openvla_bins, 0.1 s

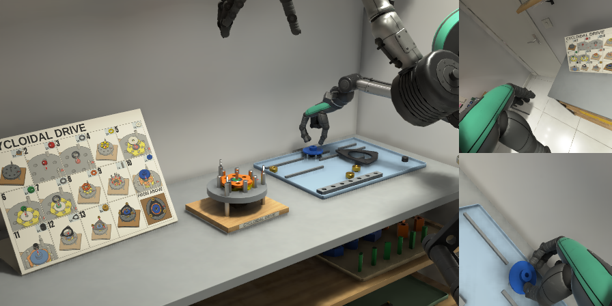R 264 -43 2234, -1 94 35, -80 -22 56, 32, tips 15 23 124, 24 71 125, 6 71 125, -10 40 66, -21 39 59. L 52 -208 1198, 0 94 33, 100 -1 2, 96, tips 15 12 123, 21 -106 124, 4 -106 125, -13 -107 122, -28 -104 102. Base. Camera 1572, 0 -94 -34

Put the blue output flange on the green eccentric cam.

127 129 128 128 128 128 87 128 128 128 128 128 128 128 128 128 128 128 128 128 128 128 128 128 128 128 128 128 255 128 128 128 128 128 128 128 128 128 128 128 128 128 128 128 128 128 128
